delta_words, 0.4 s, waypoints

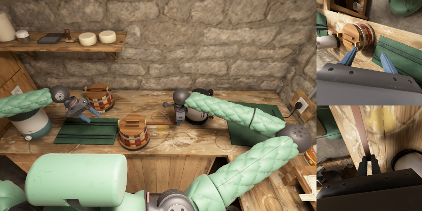R 119 813 683, 0 100 0, 0 0 100, 13. L -361 727 647, 56 83 0, -83 56 0, 70. Base. Camera 1873, 0 70 71, 100 0 0

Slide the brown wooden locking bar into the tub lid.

R left 112 away 1 tipaway 0 close 12 L left 1 B500500500
